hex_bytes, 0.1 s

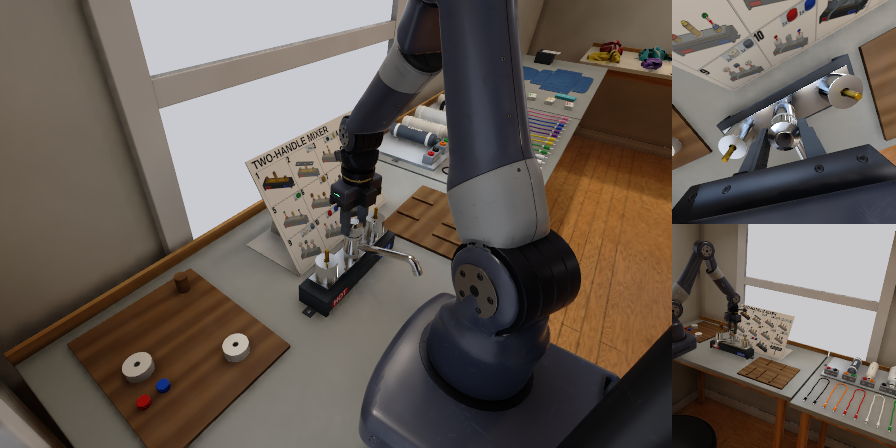R 56 509 658, 0 100 0, 74 0 67, 40. Base. Camera 655, 2 61 79, 100 -3 0

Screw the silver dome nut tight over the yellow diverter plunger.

8008008008008008007F5800800800
